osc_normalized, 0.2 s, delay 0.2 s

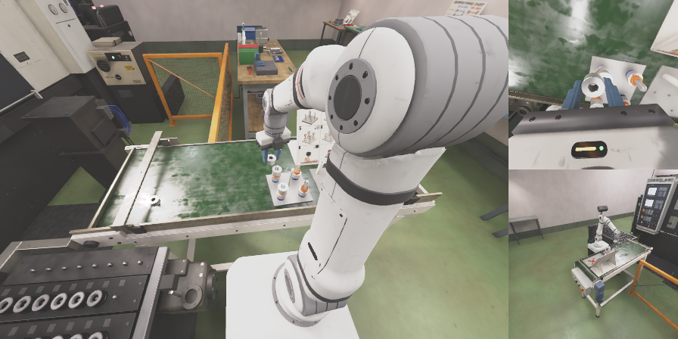R 462 32 141, -1 0 -100, 31 -95 -1, 39. Base. Head -6 48. Camera 2 142 597, 66 -7 -74, -10 -100 0

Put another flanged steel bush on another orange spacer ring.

[-0.009, -0.247, -0.013, 0.012, -0.003, -0.087, 0.47, 0.000, 0.000, 0.000, 0.000, 0.000]
